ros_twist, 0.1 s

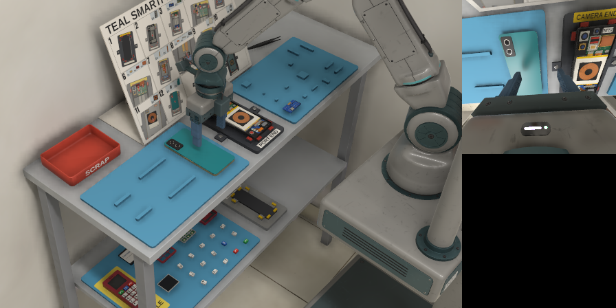R 481 236 50, 0 1 -100, 7 -100 -1, 75. Base. Camera -347 1124 1134, 47 -55 -69, -74 -67 4

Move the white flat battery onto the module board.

twist: {linear: {x: 0.014, y: -0.217, z: 0.004}, angular: {x: 0.00, y: 0.00, z: 0.00}}
gripper: {position: 0.068}
cmd_vel: {linear: {x: 0.000, y: 0.000}, angular: {z: 0.00}}
